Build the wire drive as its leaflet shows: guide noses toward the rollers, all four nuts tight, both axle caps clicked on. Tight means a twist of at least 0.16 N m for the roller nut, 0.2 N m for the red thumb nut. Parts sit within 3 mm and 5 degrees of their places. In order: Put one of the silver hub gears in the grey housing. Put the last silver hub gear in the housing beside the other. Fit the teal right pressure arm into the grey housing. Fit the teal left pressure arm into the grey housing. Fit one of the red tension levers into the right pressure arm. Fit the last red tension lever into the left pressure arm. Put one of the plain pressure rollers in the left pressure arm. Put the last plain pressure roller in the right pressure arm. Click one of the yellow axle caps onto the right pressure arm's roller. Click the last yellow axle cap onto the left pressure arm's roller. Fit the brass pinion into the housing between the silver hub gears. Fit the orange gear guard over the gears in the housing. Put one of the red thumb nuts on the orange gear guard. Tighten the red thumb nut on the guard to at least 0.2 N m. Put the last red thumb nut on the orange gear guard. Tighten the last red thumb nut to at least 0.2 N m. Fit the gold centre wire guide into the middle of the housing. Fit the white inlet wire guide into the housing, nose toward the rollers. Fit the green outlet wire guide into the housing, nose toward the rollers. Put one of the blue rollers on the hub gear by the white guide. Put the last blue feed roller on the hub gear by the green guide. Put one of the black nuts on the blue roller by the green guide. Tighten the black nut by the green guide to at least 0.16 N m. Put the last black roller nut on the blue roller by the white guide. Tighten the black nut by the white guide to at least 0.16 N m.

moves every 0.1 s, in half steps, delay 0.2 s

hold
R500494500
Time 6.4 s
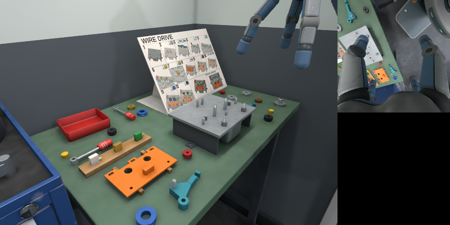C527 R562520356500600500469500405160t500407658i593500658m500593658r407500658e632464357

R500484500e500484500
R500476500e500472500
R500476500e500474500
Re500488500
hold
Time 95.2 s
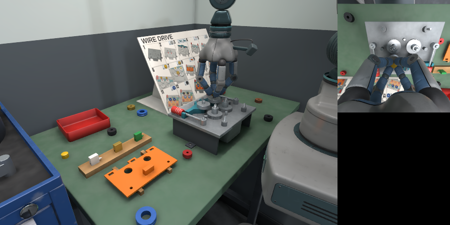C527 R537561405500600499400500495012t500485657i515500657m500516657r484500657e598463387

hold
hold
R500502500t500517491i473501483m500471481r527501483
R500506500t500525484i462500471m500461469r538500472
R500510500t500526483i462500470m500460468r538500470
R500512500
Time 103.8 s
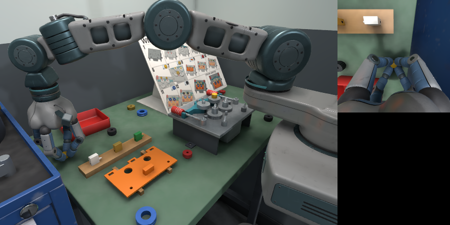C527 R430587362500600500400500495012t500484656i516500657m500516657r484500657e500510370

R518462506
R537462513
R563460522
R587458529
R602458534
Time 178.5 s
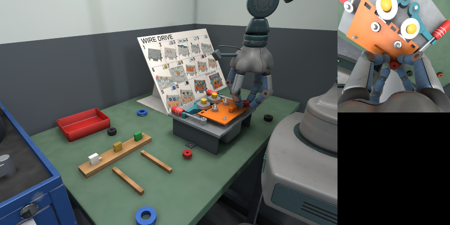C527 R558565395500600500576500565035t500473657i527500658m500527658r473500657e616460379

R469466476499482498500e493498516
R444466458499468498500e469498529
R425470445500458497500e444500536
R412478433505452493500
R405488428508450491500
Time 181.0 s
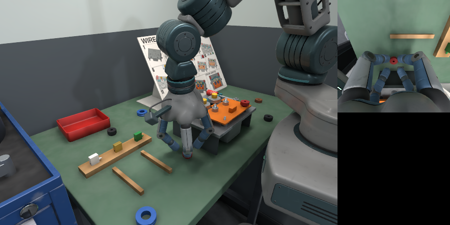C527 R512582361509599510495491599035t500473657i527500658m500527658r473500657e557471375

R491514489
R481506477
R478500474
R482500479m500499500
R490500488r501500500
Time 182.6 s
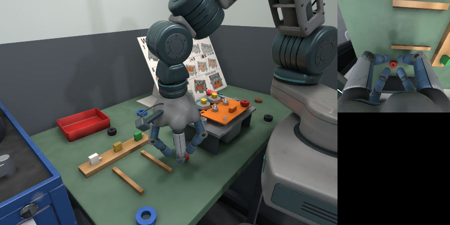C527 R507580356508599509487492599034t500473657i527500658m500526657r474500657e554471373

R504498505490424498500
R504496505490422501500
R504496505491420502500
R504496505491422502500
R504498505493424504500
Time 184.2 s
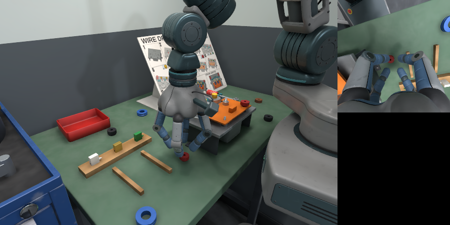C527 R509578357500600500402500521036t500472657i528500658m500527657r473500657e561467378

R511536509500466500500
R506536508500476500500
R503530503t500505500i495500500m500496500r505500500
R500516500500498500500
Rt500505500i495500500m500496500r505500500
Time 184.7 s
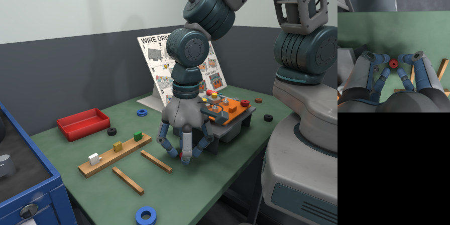C527 R511586359500600500400500496036t500472657i528500658m500527657r473500657e558469378

Rt500505500i495500500m500496500r505500500
Rt500505500i495500500m500496500r505500500
R500500500t500505500i495500500m500496500r505500500
Rt500502499i495500498m500496499r504500498
Rt500508496i487500493m500488494r513500493
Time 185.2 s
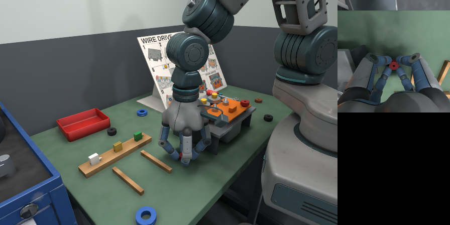C527 R511587359500600500400500496023t500480658i521500658m500522658r479500658e557469377

Rt500513492i479500488m500480489r521500488
Rt500514492i477500487m500478487r522500487
R500492500i478500488m500479488
R500476500r521500488
R503458500500490500500
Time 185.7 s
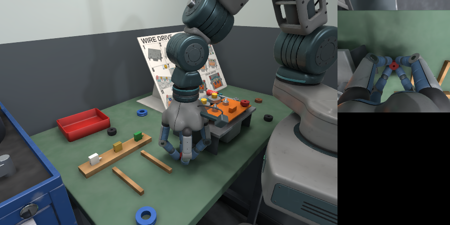C527 R511587359500600500400500496020t500481656i519500657m500520657r481500657e557469377

R508444504500476500500
R515436508500454500500
R522430513502432499500
R528438515502416499500
R530456517502410499500
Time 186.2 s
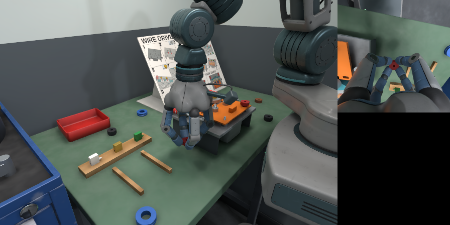C527 R513574360500600500404499472019t500481656i519500657m500520657r481500657e565465380

R530470517500408500500
R528476515500406500500
R530478514502406499500
R531478515502408499500
R530478517502408499500
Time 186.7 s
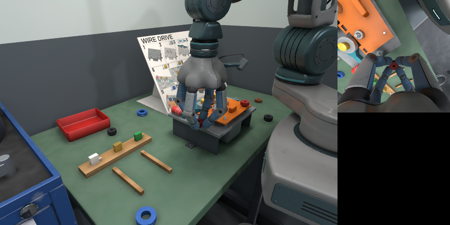C527 R520564364499600500454499411019t500481656i519500657m500520657r481500657e578461386

R530478517502406499500
R528482515502406499500
R530488517502408499500
R530492517500408500500e538500505
R531498515500406500500
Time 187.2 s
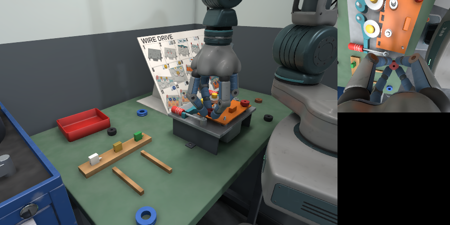C527 R529558369500600500543500410019t500481656i519500657m500520657r481500657e590460390

R531504515500408500500
R528508515502410499500
R524508513502422499500
R518506509500444500500
R509504505499468498500e508498494
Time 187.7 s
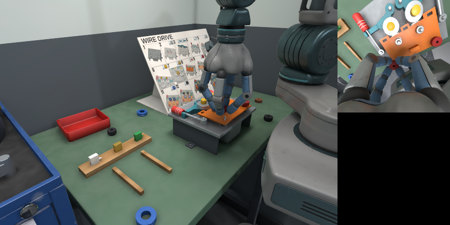C527 R536559373500600500592500462019t500481656i519500657m500520657r481500657e597460391

R503502503500486500500
R503500500500496500500
R500500500
Rt500512494i478500487
R500500500500500500500
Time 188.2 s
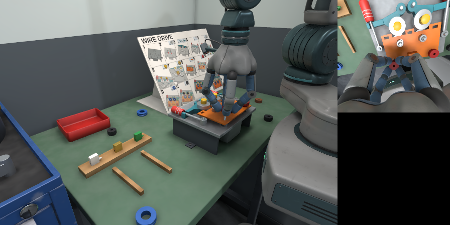C527 R538560374500600500598500482019t500481656i519500657m500520657r481500657e599460391

hold
hold
R500502500
R500506500
R500510500
R500510500
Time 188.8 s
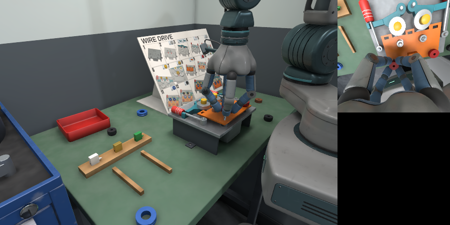C527 R538560374500600500598500482020t500481656i519500657m500520657r481500657e599460391

R500510500
R500510500
R500510500
R500510500
R500508500
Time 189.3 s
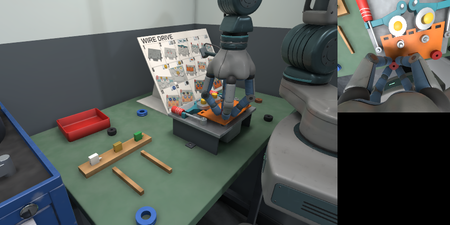C527 R538563374500600500598500482020t500481656i519500657m500520657r481500657e597460391

hold
hold
R500500500500524500500t500515492i474500484m500475485r525500485
R500500500500550500500t500523486i463500473m500463474r537500474
R500500500500580500500t500525485i461500471m500462472r539500472
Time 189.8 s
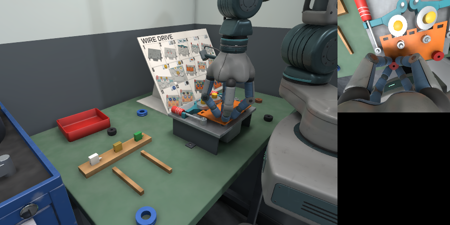C527 R538564374500600500598500482019t500481656i519500657m500520657r481500657e596460390

R500500500500604500500i461500470m500462471r539500471e503500487
R500500500500616500500
R500500500500618500500
R500500500500618500500
R500500500500618500500
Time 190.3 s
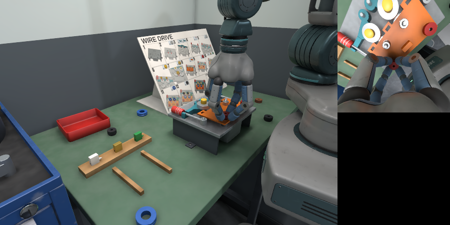C527 R538564374500600500561500420018t500482656i519500657m500519656r481500657e597460389

R500500500500618500500
R500500500500616500500
R500500500500616500500e504502486
R500500500500618500500
R500500500500618500500
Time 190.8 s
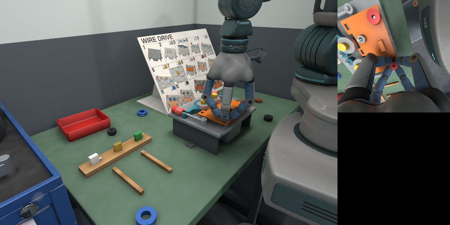C527 R538564374500600500461500408018t500482656i519500657m500519656r481500657e597460387

R500500500500618500500e500500503
R500500500498618501500
R500500500498618501500
R500500500500618500500e497500503
R500500500499618498500
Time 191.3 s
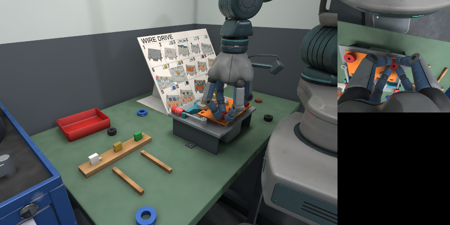C527 R538564374500600500401500489018t500482656i519500657m500519656r481500657e598460386

R498500501499618498500
R500500500500618500500e500500500
R500500500500618500500
R500500500500618500500e501498504
R500500500501618502500
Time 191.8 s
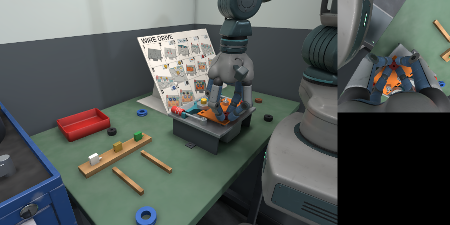C527 R538564374500600500441500581018t500482656i519500657m500519656r481500657e597461386

R500500500500616500500
R500500500500618500500
R500500500500616500500
R500500500500600500500
R500500500501576502500
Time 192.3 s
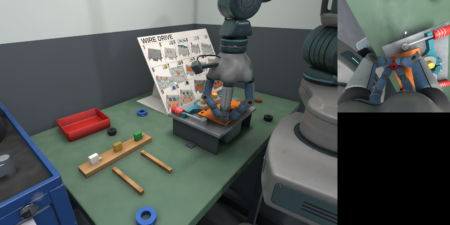C527 R538564374500600500541500591018t500482656i519500657m500519656r481500657e598461385

R500500500500544500500
hold
hold
hold
R500500500501500502500t500513494i478500488m500479488r522500488
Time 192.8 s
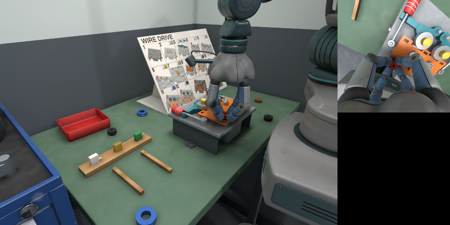C527 R538564374500600500584500554018t500482656i519500656m500519656r481500657e598461384

R500500500501496502500t500501500i499500500m500501500r499500500
R500500500500476500500t500498500i502500500m500502500r498500500
R500502500500450500500t500496500i504500500m500504500r496500500
R501502502500418500500i503500499
R501500502500394500500
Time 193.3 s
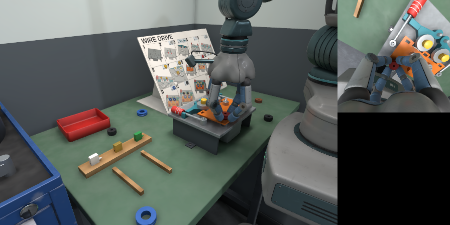C527 R538564374500600500577500563023t500480657i521500657m500522657r479500657e598461384

R500498500500382500500t500498500i502500500r498500500
R499500498500378500500t500498500i502500500m500501500r498500500
R500500500502378499500t500498501i502500501m500502501r498500501
R500500500502380499500t500498501i502500501
R500500500500380500500m500502501r498500501
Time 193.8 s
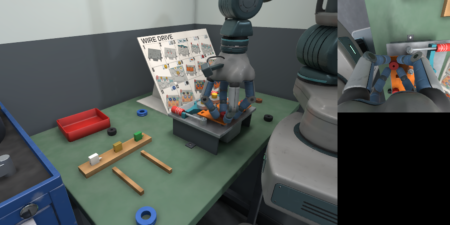C527 R538564374500600500491500600030t500476657i524500657m500524656r476500657e598460387

R500500500500378500500t500499500i501500500r499500500
R500500500500378500500
R500500500502380499500
R500498500502380499500e499500498
R500500500500378500500
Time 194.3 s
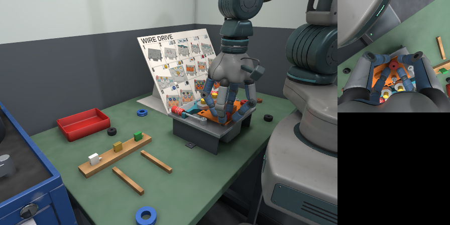C527 R538564374500600500408500538033t500474657i526500657m500526657r474500658e597460390

R500500500500378500500
R498500501500378500500e499500498
R500500500502380499500
R502498499500380500500
R499500498500378500500e500500497
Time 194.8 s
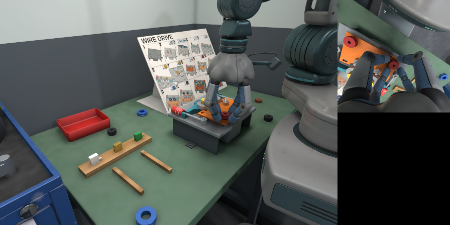C527 R538564374500600500423500436033t500474657i526500657m500526657r474500658e597460390

R498500501500378500500
R503500500501380502500
R500500500500380500500e502500499
R500500500500378500500
R502498499500378500500
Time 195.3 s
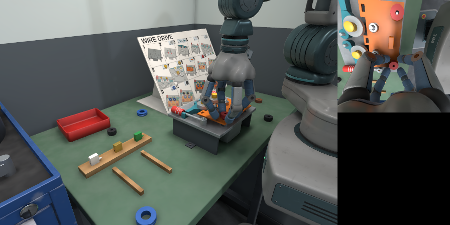C527 R538564374500600500521500402033t500474657i526500657m500526657r474500658e597460390

R497500500500378500500e500500497
R498500501500382500500
R503500500501398502500
R500500500501422502500t500505500i495500500m500495500r506500500
R497500500500454500500
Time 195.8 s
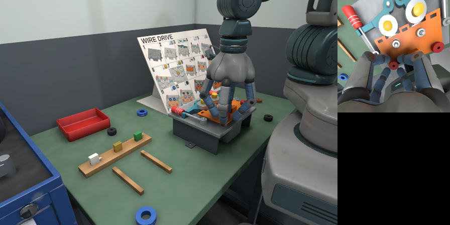C527 R538564374500600500596500471033t500474657i526500657m500526657r474500658e596460389

Rt500505500m500495500
R501500502t500505500i495500500m500495500r506500500
R500500500500506500500t500505500i495500500m500497500r501500500
R500500500500526500500t500505498i493500497m500492496r508500496
R500502500500550500500t500515491i477500487m500476486r525500486
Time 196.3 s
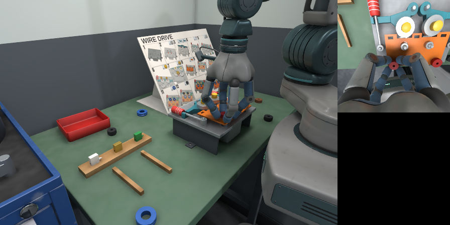C527 R538564374500600500600500499023t500480658i521500658m500522658r479500658e597460390

R500502500500582500500t500523485i465500476m500464475r537500475
R500500500500608500500t500527482i460500470m500459469r541500469
R500498500500620500500m500460470
R502498499500620500500t500525484r540500470e505498488
R502498499500620500500
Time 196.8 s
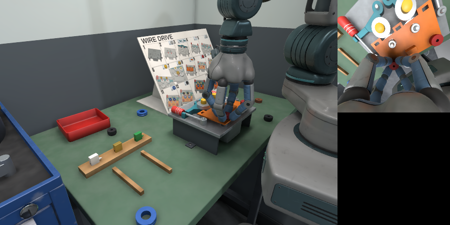C527 R538564374500600500571500430019t500482656i519500657m500520657r481500657e597460390

R502498499500622500500
R500498500500622500500
R500498500500622500500
R500498500500622500500
R500498500500620500500
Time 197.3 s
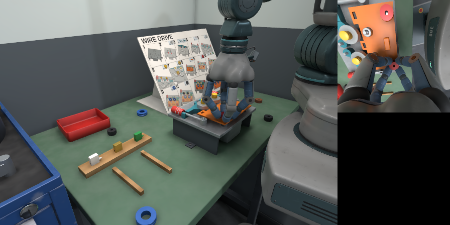C527 R538564374500600500471500404019t500482656i519500657m500519657r481500657e597460387

R499498498500620500500
R499498498500622500500
R500498500500622500500
R500498500500622500500e501500502
R500498500498622501500
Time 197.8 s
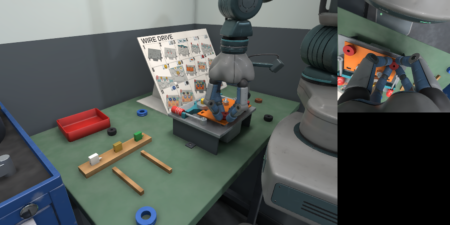C527 R538564374500600501404500471019t500482656i519500657m500519657r481500657e598460386

R498498501498620501500
R500498500500620500500e498500504
R498498501500622500500
R498498501500622500500
R500498500500622500500e500500500
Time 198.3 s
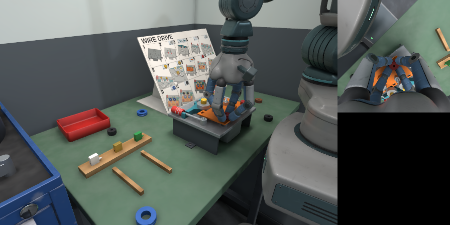C527 R538565374500600500437500578019t500482656i519500657m500519657r481500657e598460386

R498498501500622500500
R498498501500622500500e500498503
R500498500501622502500
R498498501500618500500
R501498502500602500500
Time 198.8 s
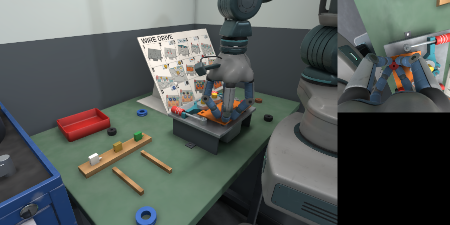C527 R538565374500600500530500595019t500482656i519500657m500519657r481500657e597461386

R501498502498580501500
R501498502500546500500
R500498500500518500500
hold
Rt500523486i464500473m500463474r537500473
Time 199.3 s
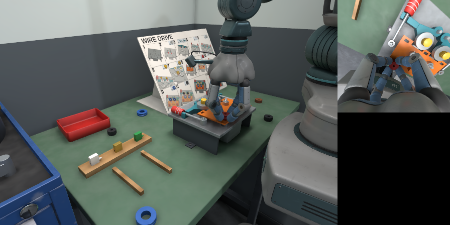C527 R538565374500600500584500554019t500482656i519500657m500519657r481500657e598461385

Rt500518490i471501480m500470481r530501480
Rt500517491i471501481m500471482r530501481
hold
R501496502
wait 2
Rt500509496i485500492m500484492r516500492
R501496502500496500500t500501500i501500500m500501500r501500500
R501496502501476502500t500498500i502500500m500502500r498500500
R501498502501450502500t500496500i504500500m500504500r496500500
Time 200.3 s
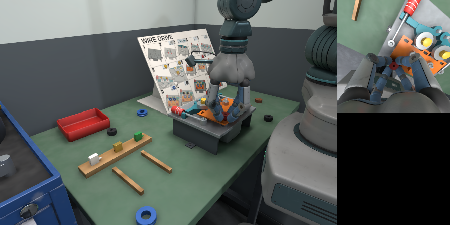C527 R538564374500600500584500554020t500481657i520500657m500520657r481500657e598461385

R500500500500416500500t500496499m500504499r496500499
R498500501500392500500i503500500m500503500
R500500500500382500500r497500500
R500500500502380499500t500499500i502500500m500501500
R500500500502378499500t500498501m500501500
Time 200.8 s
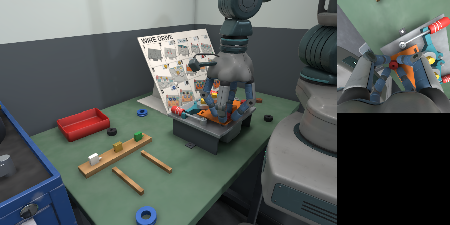C527 R538564374500600500534500594030t500476656i524500657m500525657r476500657e598460386

R500500500500378500500r499500500
R500500500500378500500m500501501
R500500500500380500500i501500500
R500500500502380499500
R500500500500380500500
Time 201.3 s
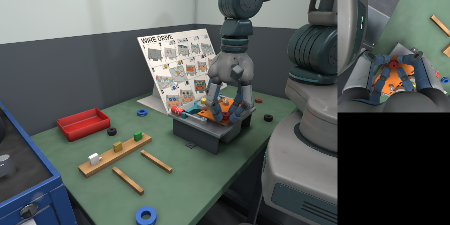C527 R538564374500600500432500574033t500474657i526500657m500526657r474500657e597460389

R500500500500378500500e499500498
R500500500500378500500
R502500499502378499500
R500500500500380500500e500500497
R498500501500380500500
